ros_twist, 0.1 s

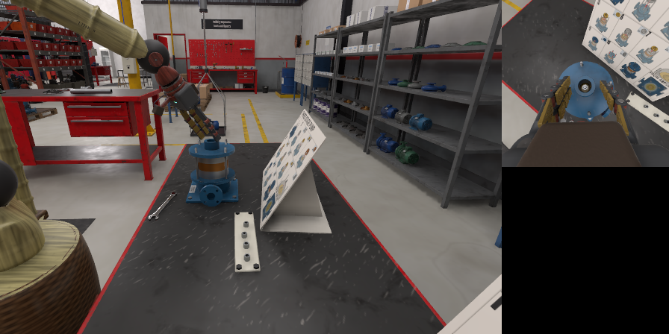R 522 268 213, 46 33 -82, 57 -82 0, 64. Camera 552 -614 435, 11 93 -36, 99 -12 1

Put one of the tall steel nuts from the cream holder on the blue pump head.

twist: {linear: {x: 0.063, y: -0.149, z: 0.091}, angular: {x: 0.01, y: 0.34, z: -0.32}}
gripper: {position: 0.025}
